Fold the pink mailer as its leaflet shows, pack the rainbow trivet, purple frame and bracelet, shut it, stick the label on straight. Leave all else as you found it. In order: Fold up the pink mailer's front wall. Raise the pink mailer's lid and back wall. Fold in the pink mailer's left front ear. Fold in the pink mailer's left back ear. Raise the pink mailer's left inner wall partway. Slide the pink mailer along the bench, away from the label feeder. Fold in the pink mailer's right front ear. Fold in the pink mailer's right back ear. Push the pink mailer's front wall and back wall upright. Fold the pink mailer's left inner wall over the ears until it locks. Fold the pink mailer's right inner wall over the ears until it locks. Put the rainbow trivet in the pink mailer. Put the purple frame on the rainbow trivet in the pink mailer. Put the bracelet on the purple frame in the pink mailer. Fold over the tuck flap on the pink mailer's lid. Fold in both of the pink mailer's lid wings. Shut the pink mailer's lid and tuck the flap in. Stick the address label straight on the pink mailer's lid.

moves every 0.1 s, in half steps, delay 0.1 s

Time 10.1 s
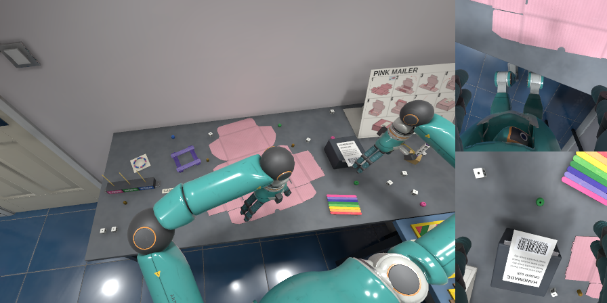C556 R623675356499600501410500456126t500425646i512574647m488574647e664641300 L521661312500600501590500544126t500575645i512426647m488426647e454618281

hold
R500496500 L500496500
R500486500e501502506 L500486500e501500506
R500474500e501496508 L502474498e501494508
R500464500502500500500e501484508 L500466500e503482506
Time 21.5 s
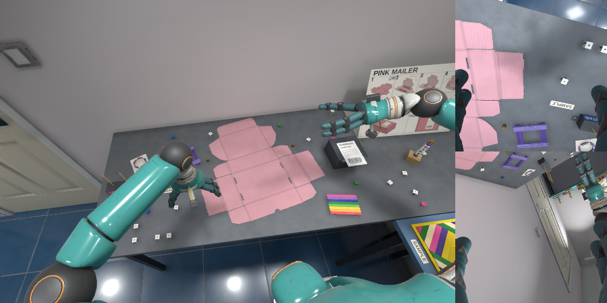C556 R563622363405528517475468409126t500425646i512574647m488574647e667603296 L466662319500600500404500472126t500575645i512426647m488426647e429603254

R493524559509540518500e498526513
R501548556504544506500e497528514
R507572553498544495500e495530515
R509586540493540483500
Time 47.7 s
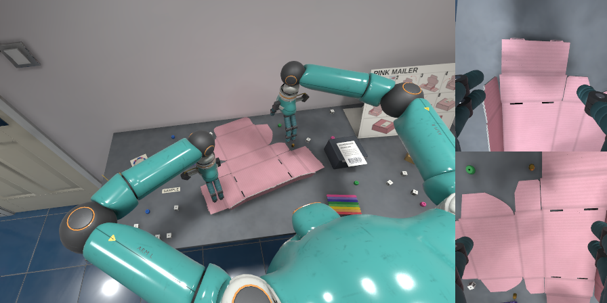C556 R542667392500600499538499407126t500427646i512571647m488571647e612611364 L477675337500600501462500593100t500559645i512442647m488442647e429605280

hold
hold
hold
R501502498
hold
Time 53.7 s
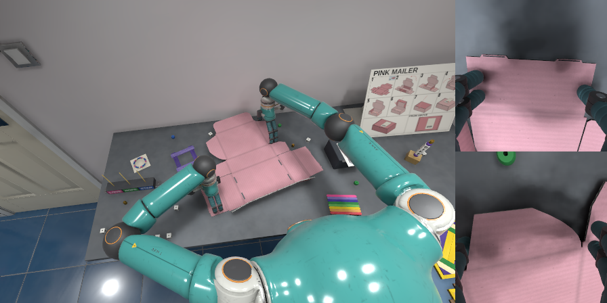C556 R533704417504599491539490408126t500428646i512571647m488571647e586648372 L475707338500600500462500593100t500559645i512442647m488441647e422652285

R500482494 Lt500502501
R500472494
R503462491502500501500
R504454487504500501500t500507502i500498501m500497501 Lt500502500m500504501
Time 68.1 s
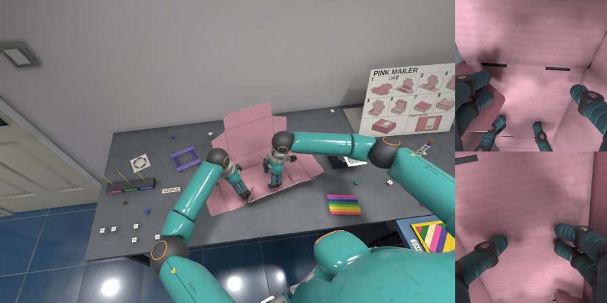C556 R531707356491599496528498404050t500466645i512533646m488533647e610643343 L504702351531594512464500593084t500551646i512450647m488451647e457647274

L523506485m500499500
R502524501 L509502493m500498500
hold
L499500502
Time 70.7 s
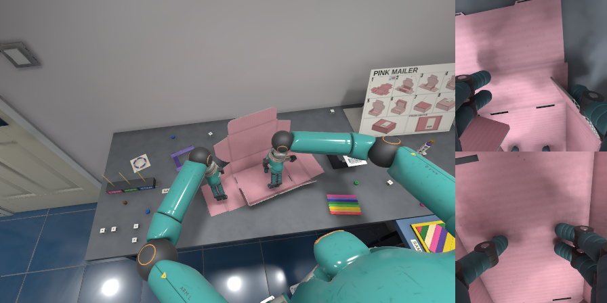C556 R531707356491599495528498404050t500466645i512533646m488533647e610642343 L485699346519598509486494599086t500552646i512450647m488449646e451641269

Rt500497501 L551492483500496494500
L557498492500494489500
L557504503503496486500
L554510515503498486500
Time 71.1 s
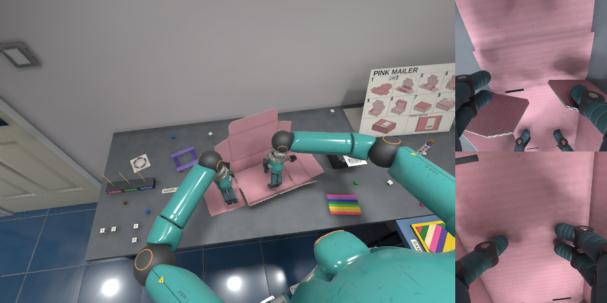C556 R531707356491599495528498404050t500466645i512533646m488533647e610642343 L495698343523597510483494598086t500552646i512450647m488449646e451642269

L552516531502498488500
L547522544504500491500
Ri500504502 L534522545m500501500
L516520541501500498500
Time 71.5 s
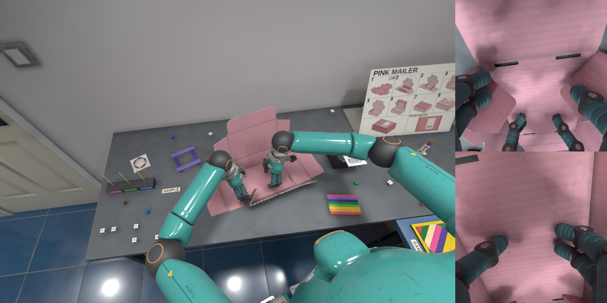C556 R531707356491599495528498404050t500466646i512533646m488533647e610642343 L507701350531594512482493598085t500551646i512450647m488449646e458647275

L504514527
L499508513
L498504506
Rt500496500
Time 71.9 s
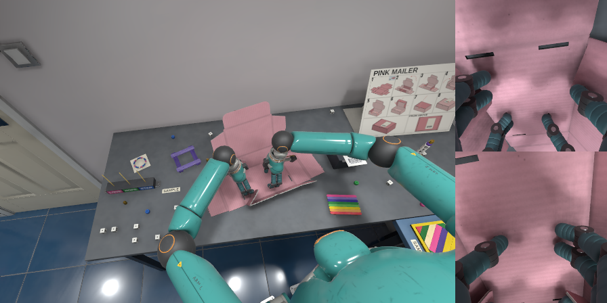C556 R531707356491599496528498404050t500466646i512533646m488533647e610642343 L509703354532594513481493598084t500551646i512450647m488450646e461648278

hold
hold
Lt500501500
Rt500497501
Ri500504503 L499504504m500500501
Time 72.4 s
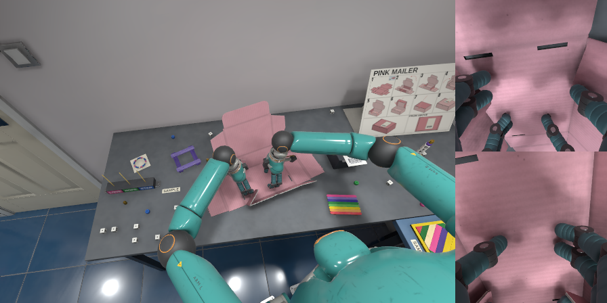C556 R531707356491599495528498404050t500466645i512533646m488533647e610642343 L508703354532594513481493598084t500551646i512450647m488450646e461648278

hold
L499504502
hold
Lm500499500
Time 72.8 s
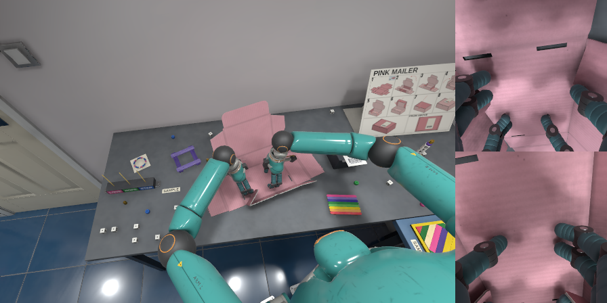C556 R531707356491599495528498404050t500466645i512533646m488533647e610642343 L508703354532594513481493598084t500551646i512450647m488450647e461648278

R503518499i500505503 L496500499
R501486498 L475488482497496503500t500501499m500499499
R501446496 L452474462495494509500
R500412496t500501500i500501500 L443464452494492510500
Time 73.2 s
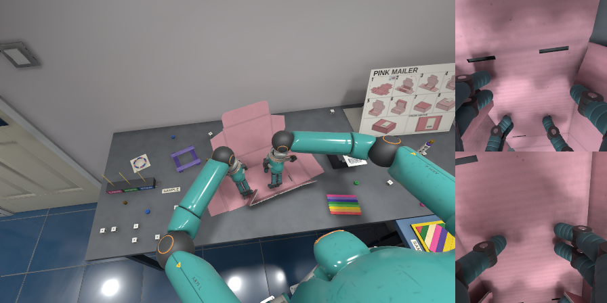C556 R532705356491600495528498404054t500463646i512536649m488533647e611640344 L505702352530595512480494598085t500551645i512450647m488450647e456646274

R502408490t500505500i500491498m500495500 L447462449493490508500t500501500
R506432474501498503500i500490498 L452456458490482503500t500500501
R507456455504494506500t500506500i500491498m500494500 L452446469491472496500t500495501i500504500m500505500
R511484432508492507500t500506500 L434456472495472485500t500487500i500512500m500513500
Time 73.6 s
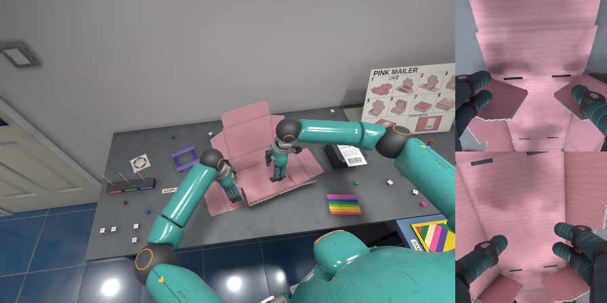C556 R532687352489599497529501404045t500467646i512529648m488529647e615633346 L493692342524596510469498595086t500552645i512450647m488449646e448640266

R513502415509492510500t500504499i500496499m500497499 L409476469500476472500t500488500e454486424
R514512407509492510500t500509497i500493498m500494498 L392488469504478467500i500505500m500505500
R513512415507492509500t500502500i500499500m500499500 L391490471506478468500t500501500
R509510448504494506500i500501500 L393492472503478469500t500497500i500508500m500508500
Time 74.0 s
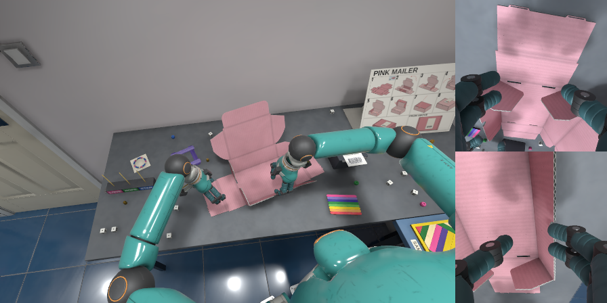C556 R535687334482598504534510407032t500474645i512523646m488524646e620637346 L473685336540590517452505588064t500540645i512459647m488460646e439638250

R502506484t500498501 L402494475503482471500t500498500i500503500m500502500
Rt500499500 L439498485503490482500t500492500i500505500m500505500
R500504500m500501500 L479502494t500499500i500499500m500498500
Ri500501500
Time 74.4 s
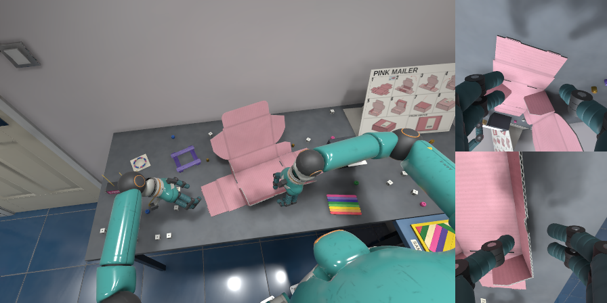C556 R536687330480598505536512407035t500473645i512525646m488525647e621638346 L457684332553581524444512582057t500537646i512463647m488464646e438638243

L502502501
Lm500499500
Lt500501500
hold
R500504500 L503502499
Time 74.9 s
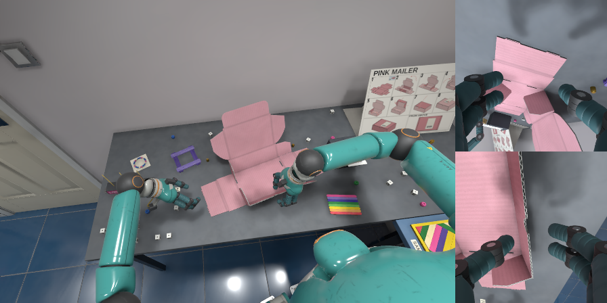C556 R536687330480598505536512407036t500473645i512526646m488526647e621638346 L457684332553582524444512582059t500539645i512462647m488462646e438638243

hold
hold
hold
R494530504504500501500t500505500i500496500m500495500
R490556509507502503500t500509500i500491500m500491500 L500502500
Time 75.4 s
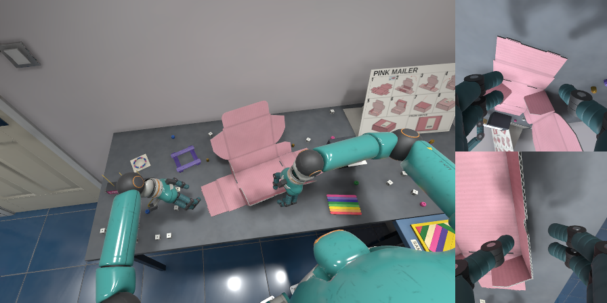C556 R536688330480598505536512407036t500473645i512526646m488526647e621639345 L457684332552582524444512582059t500539645i512462647m488462646e438638243

R491554512t500503500i500498500m500498500
R492540516t500509497i500493498m500492498
R494536517t500504500i500495500m500496500
R494536517t500508498i500494499m500493499
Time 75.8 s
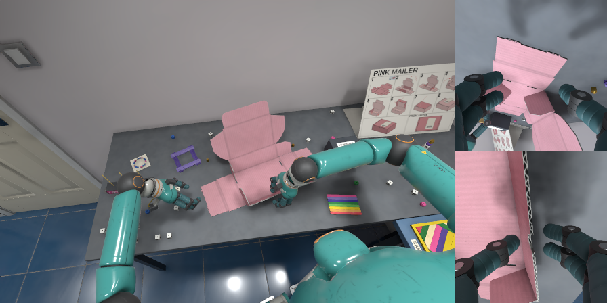C556 R534699333479597508535515407021t500481644i512520646m488519646e620644344 L457684332552582524444512582059t500539645i512462647m488462646e438638243

R495534518t500499502i500500501m500499501
R495532518t500502500i500498500m500497500
R496520511t500508497i500493498m500493498
Rt500499500i500499500m500500501
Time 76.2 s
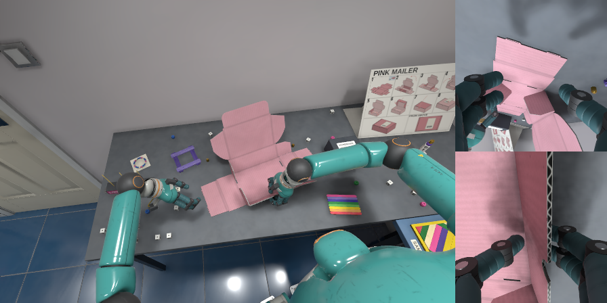C556 R533705336479597508535515407016t500484645i512517646m488516646e620646343 L457684332552582524444512582059t500539645i512462647m488462646e438638243

Rt500497501i500501501m500502501
Rt500499502i500500501m500499501
Ri500497501m500495500
hold
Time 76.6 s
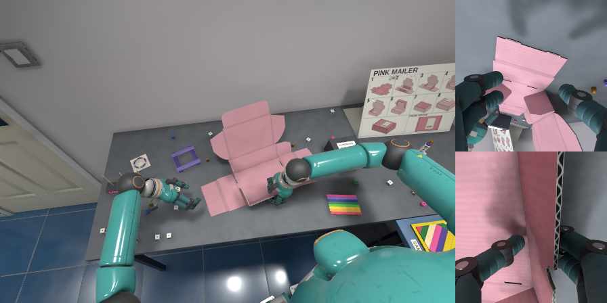C556 R532706337478597508535515407012t500485645i512514646m488514647e620646343 L457684332552582524444512582059t500539645i512462647m488462646e438638243

Rt500504500i500496500m500495500
Rt500504500i500495500m500495500
Rt500504500i500495500m500495500
Rt500502500i500495500m500499499
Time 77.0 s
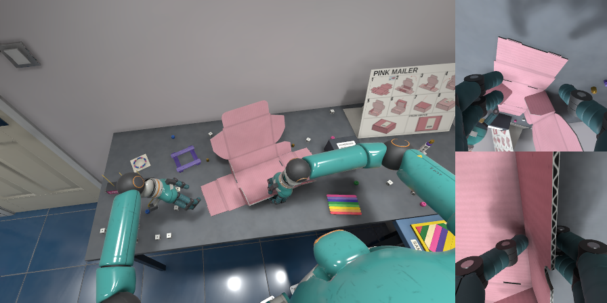C556 R532706337478597508535515407004t500489645i512510646m488509647e620646343 L457684332553582524444512582059t500539645i512462647m488462646e438638243

R500502500t500501500i500498500m500498499
Rt500507497i500495498m500492497
Rt500515493i500490495m500486494
R499498502t500520488i500485492m500482491 L500506500
R496478509491500496500t500520489 L504530501501500496500
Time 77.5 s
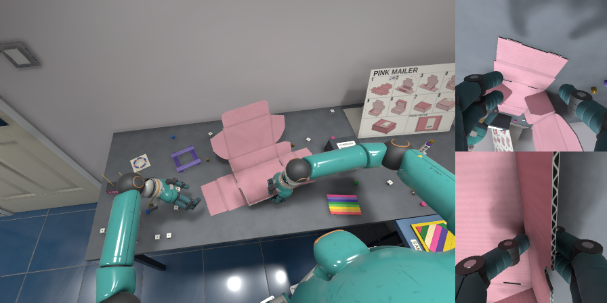C556 R532706337478597508535515407000t500491645i512506646m488507647e620646343 L457684332553582524444512582059t500539645i512462647m488462646e438639243

R494456517483500494500m500482492 L507558503503500493500
R492448521479500492500 L509570504504502491500
R492448521479500492500m500483492 L509570505505502491500
R491448522479500492500 L509570505505502491500
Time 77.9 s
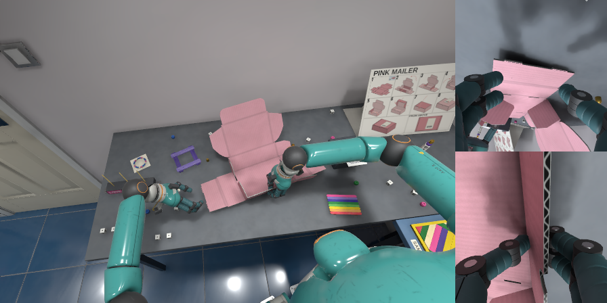C556 R531698340483599496535502407000t500492644i512506646m488506647e616640345 L459696332557578525446513583059t500539645i512462647m488462646e441647244

R492450521481500493500 L510562506504500491500
R493466512487500495500 L515532512502500494500e511514515
R497490503 L517502517
R507526488509500504500 L515490512
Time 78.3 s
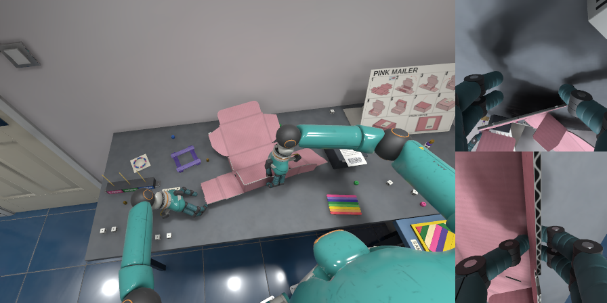C556 R530689343488598485535490407000t500492645i512506646m488506646e612636345 L462706335561574527447514584059t500539645i512462647m488462646e444651247

R513558473521500508500t500515493i500489495m500488495 L513496501500500500500
R512574470518500505500t500505498i500496499m500496499 L511500494
R507574477506500500500t500499500i500501500m500501500 L514502492
R503558486493500495500t500498500i500502500m500502500 L513500494
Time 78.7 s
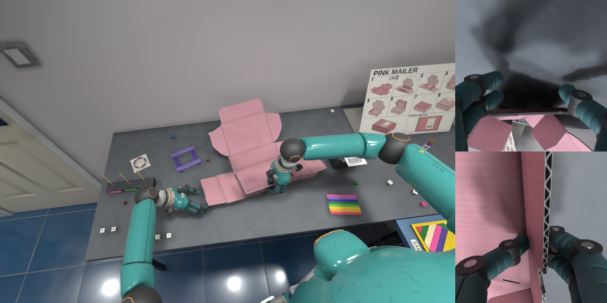C556 R531699339485599494536500407000t500491645i512506646m488506647e616642344 L464705335561574527447513584059t500539645i512462647m488462646e443651246

R501538496486500492500t500497499i500503499m500503499 L511492498
R502520501481500493500t500496499i500504499m500503499 L506488500
R500516500479500492500t500490500i500510500m500510499 L508484501
R502516501483500494500t500488502 L516476504494496498500
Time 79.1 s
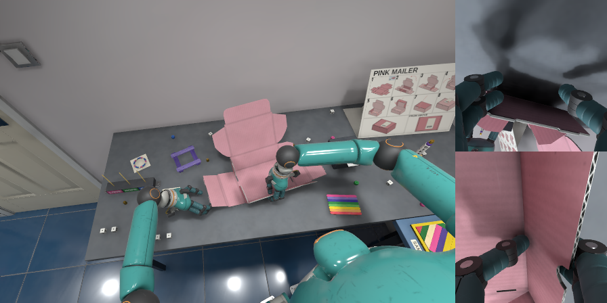C556 R532707337488598486535491407004t500489644i512509646m488510646e614646342 L467704334561574527447513584059t500539645i512462647m488462646e443651245

R503514499489500496500t500486503m500507500 L523466507491490496500
R503514499t500485505 L527466508488484493500
Rt500484506 L528470506484478492500
Rt500482506 L526478504480476490500
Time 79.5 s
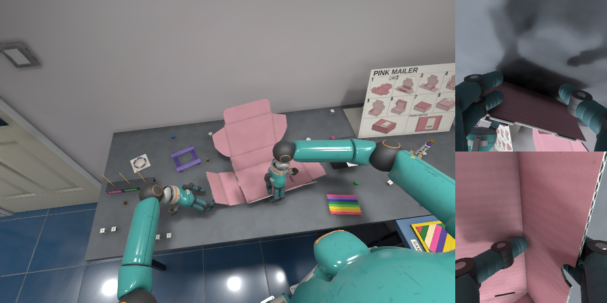C556 R532707337491597479535483408014t500487641i512518646m488518646e612646342 L471698335562574526442520579059t500539645i512462647m488462646e442649245

Rt500481507 L523482502478474489500
Rt500480507 L520486503477472487500
Rt500478507 L518486503479472488500t500496500i500504500m500504500
Rt500477507 L518488503478472489500t500495500i500505500m500505500
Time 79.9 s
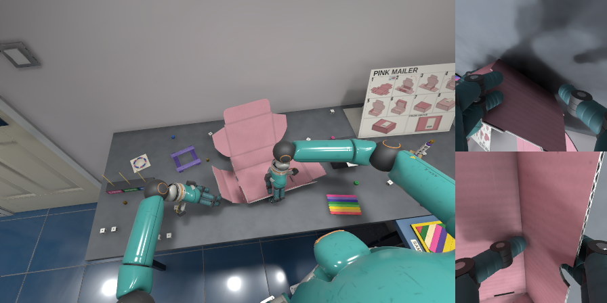C556 R532707337491597479535483408016t500486642i512518646m488518646e612646342 L477693335563573527430538560059t500539645i512462647m488462646e441648244

Rt500476507 L518490505478470489500t500495500i500505500m500505500e493488495
Rt500475507 L519490507481470488500t500495500i500505500m500505500
Rt500474507 L518492505481470488500t500498500i500502500m500502500
Rt500474507 L519492505481470488500t500491498i500507499m500507499
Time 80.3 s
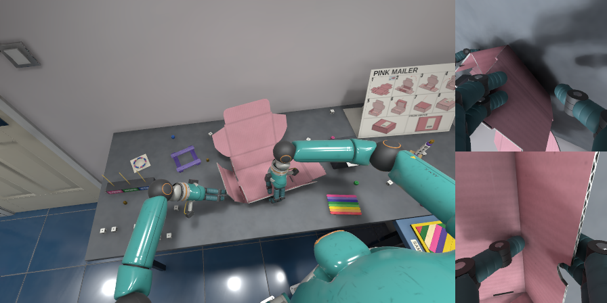C556 R532707337491597479535483408017t500484643i512518646m488518646e612646342 L481691336563572530423552537048t500533645i512468647m488468646e440646243

Rt500474507 L521494506481472488500t500483496i500513497m500512498
Rt500474506 L526496506480472486500t500483496i500514497m500513498
Rt500473506 L528496506480472484500t500504502i500498501m500497501
L530498505480472484500t500511503m500491502
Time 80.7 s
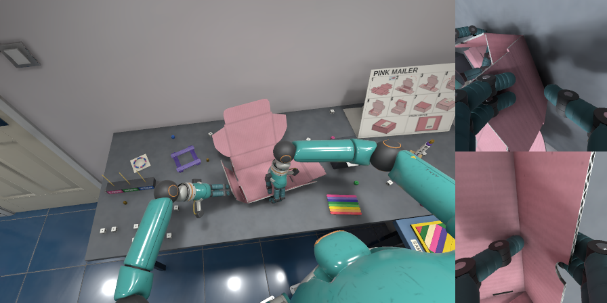C556 R532707337491597479535483408018t500484644i512518646m488518646e612646342 L486690336563571533423562515024t500520643i512478645m488478645e440646243

L534500507480474486500i500491502m500487502
Rt500472506 L543502510483478489500m500490501
L548504514487482491500m500493501
L543506517491490495500m500495501e507500522
